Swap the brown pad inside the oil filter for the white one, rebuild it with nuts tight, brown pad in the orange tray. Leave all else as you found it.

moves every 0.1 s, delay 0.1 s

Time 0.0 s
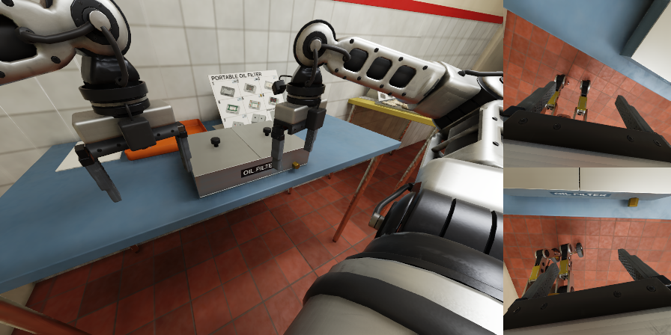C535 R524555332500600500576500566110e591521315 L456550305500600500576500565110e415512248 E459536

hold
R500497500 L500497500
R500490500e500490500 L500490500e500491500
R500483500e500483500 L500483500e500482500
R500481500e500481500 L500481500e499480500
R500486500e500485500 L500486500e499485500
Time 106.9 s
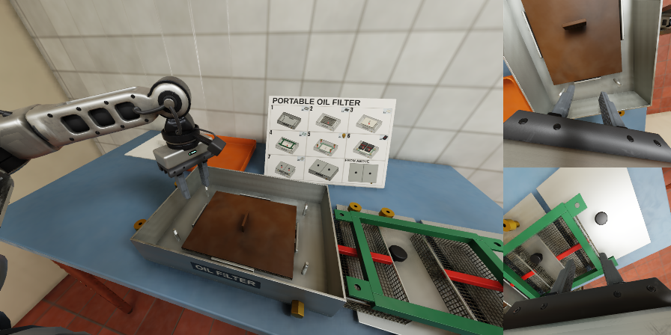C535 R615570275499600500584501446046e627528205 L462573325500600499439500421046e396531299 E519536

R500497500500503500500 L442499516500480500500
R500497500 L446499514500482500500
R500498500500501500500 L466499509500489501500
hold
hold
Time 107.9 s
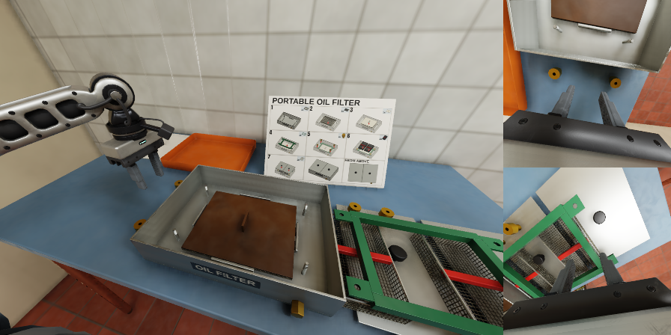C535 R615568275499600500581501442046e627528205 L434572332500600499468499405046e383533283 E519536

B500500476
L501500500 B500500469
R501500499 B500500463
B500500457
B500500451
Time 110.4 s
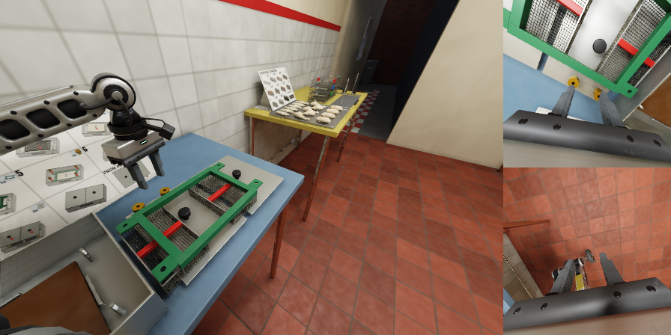C535 R615568274499600501581501441046e627528204 L434572332500600499468499405046e383533283 E519536

B500500446
B500500451
R500500501 B500500457
B500500464
L499500500 B500500470
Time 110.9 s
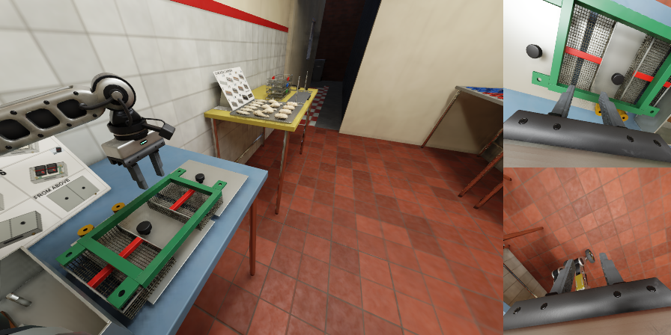C535 R615568274499600501581501441046e627528203 L434572332500600499468499405046e385533285 E519536

B500500476
B500500483
R499500501 L499500500 B500500491
B499500497
B494500500
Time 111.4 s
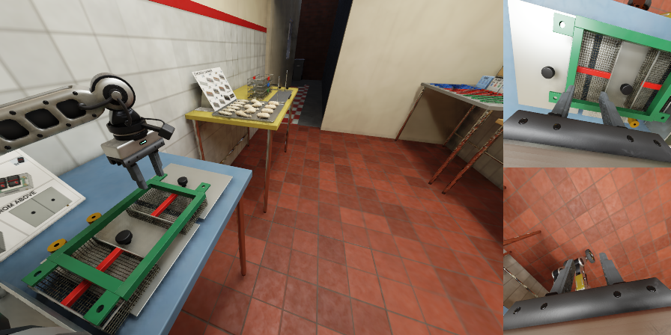C535 R615568275499600501581501441046e627528205 L434572332500600499467499405046e383533283 E519536

B486500500
B477500499
B468500499
B460500499
B453500500
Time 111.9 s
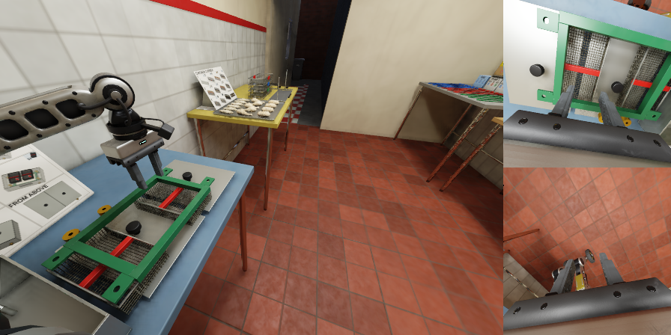C535 R615568275499600500581501441046e626528203 L434572332500600499468499405046e383533281 E519536

B447500500
B442500499
B438500499
B435500499
B433500499
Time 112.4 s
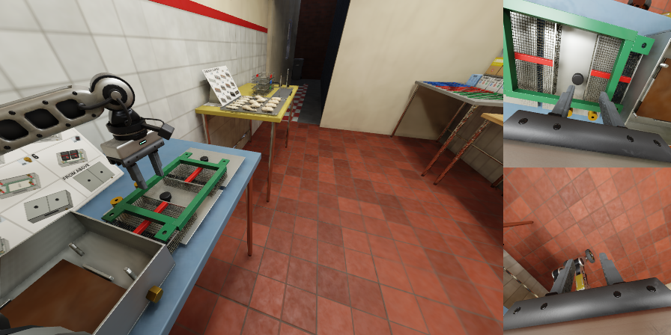C535 R615568275499600500581501441046e627528205 L434572332500600499468499405046e383533283 E519536

B432500499
B432500499
B433500499
B435500499
B439500499
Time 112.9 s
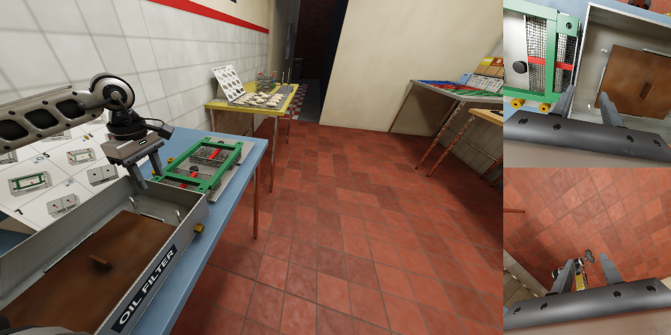C535 R615568275499600500581501441046e627528205 L434572332500600499468499405046e383533283 E519536

B444500499
B450500499
B457500499
B464500500
B471500500
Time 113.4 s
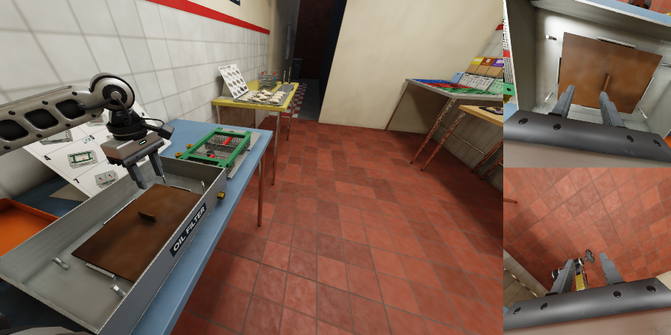C535 R615568275499600501581501441046e627528205 L434572332500600500468500405046e383533283 E519536

B480500500
B489500500
hold
hold
hold
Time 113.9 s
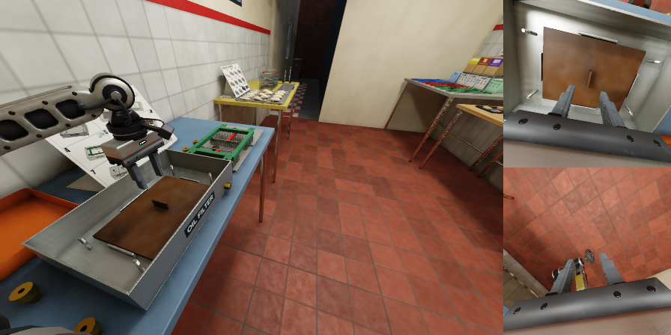C535 R615568275499600501581501441046e627528205 L434572332500600499468500405046e383533283 E519536

hold
hold
L499519497500499500500
L498537495
L497539496501499500500
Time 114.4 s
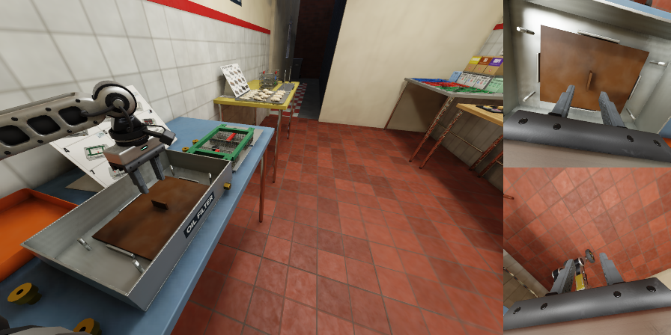C535 R615568275499600500581501441046e627528205 L433578331500600499468499405046e383533282 E519536

L499534498501499500500
L500530499
L500526499
L500515500
L500505500
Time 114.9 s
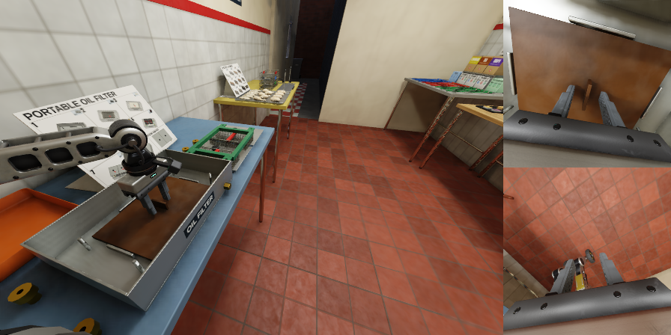C535 R615568275499600500581501441046e627528205 L433595330500600500469500405046e382536280 E519536

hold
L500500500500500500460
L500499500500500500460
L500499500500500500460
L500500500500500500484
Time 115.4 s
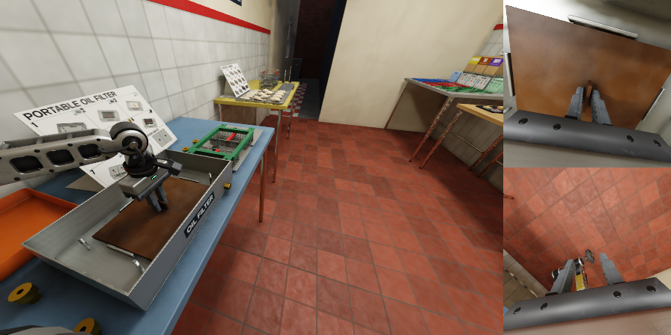C535 R615568275499600500581501441046e627528205 L433595330500600500469500405005e382536280 E519536

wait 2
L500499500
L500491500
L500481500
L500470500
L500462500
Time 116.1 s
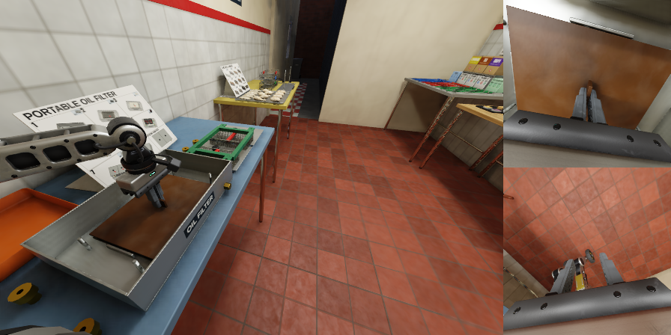C535 R615568275499600500581501441046e627528205 L433591330500600500469500405005e381535280 E519536

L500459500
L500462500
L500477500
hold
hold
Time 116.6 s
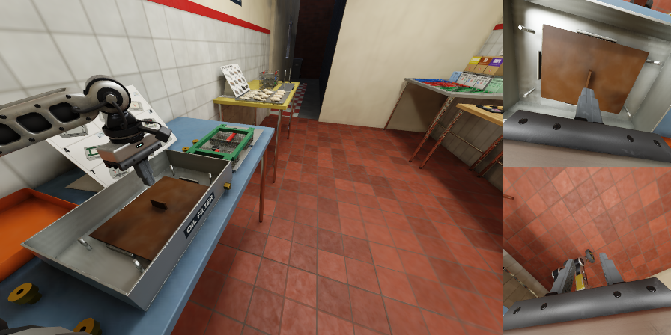C535 R615568275499600500581501441046e627528205 L433573330500600500469500405000e382533281 E519536

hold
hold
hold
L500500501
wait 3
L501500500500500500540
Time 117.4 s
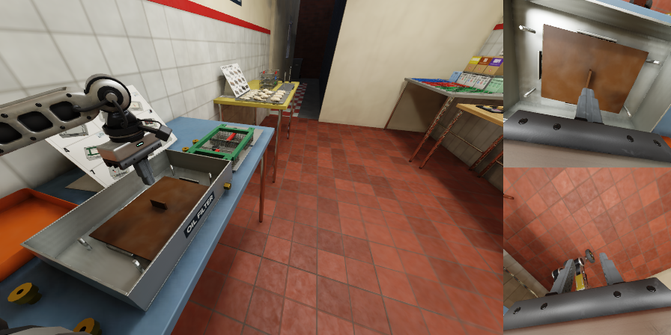C535 R615568275499600500581501441046e627528205 L433573331500600500469500405000e382533281 E519536

L501500500500500500540
L500500500500500500534
hold
hold
hold
hold
